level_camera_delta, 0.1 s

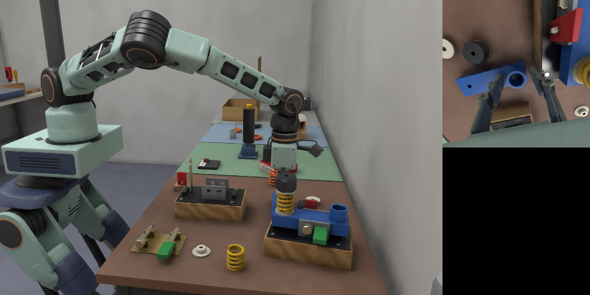R 155 432 869, 0 100 0, -16 0 -99, 61. Base. Camera 483, 0 29 96, 100 1 0

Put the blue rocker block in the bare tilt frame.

R500500500500500500463 B500500500
